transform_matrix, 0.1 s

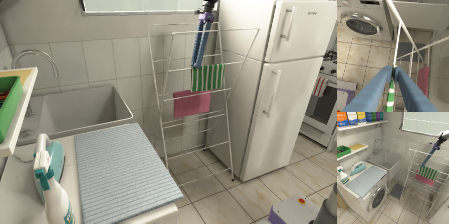R 853 435 1080, -11 24 -96, 99 3 -11, 4. Camera -333 1159 1448, 81 -36 -46, -41 -91 0
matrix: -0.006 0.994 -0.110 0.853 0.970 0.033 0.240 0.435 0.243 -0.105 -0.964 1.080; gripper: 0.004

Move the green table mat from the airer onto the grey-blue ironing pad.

matrix: -0.010 0.994 -0.107 0.855 0.970 0.036 0.241 0.435 0.244 -0.102 -0.964 1.088; gripper: 0.000
